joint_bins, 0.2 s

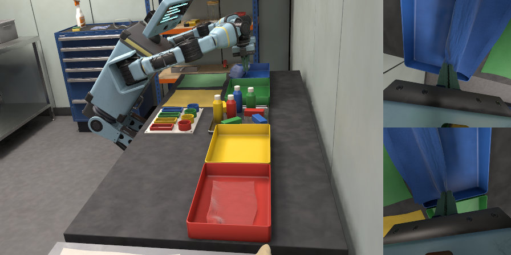R joints 145 11 -93 57 -80 96 -42, 661 -87 89, 9 -1 -100, 100 -3 9, 3. L joints 142 15 -88 58 96 -99 -47, 666 118 86, 8 1 -100, -100 2 -8, 2. Torso joints 224. Base. Camera 711 -2056 618, -17 90 -39, 99 15 -8

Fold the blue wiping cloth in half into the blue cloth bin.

124 123 126 117 123 122 121 5 127 123 122 117 126 136 121 7 128 128 128 128
